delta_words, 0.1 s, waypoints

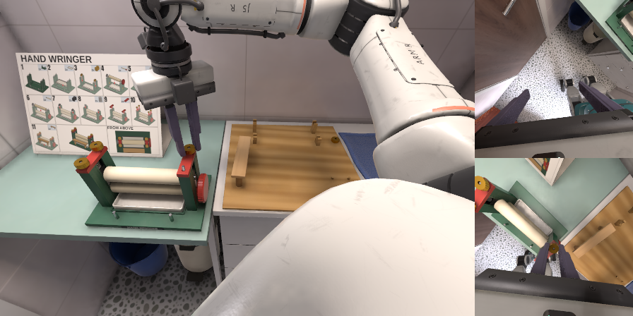R -106 293 362, 1 100 0, 85 0 53, 25. L -388 157 -116, 0 100 0, 67 0 74, 128. Base. Head -48 42. Camera 1334, 0 67 74, 100 0 0

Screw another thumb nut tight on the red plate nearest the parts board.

R right 0 cw 7 close 12 L right 0 B500500499 E503500
